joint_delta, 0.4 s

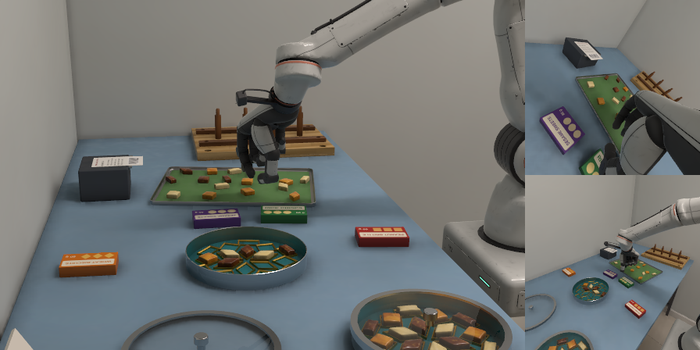R joints 8 8 113 -58 59 74, 575 -177 72, 0 2 -100, 31 -95 -2, 18, tips 24 39 155, 24 95 157, 9 61 105, -14 57 94, -30 55 84. Torso joints 377. Base. Camera 777 1225 526, -14 -94 -30, -99 15 0

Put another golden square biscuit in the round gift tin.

R607554459514414453501t500500500i500500500m500500500r500500500l500500500 B500500500
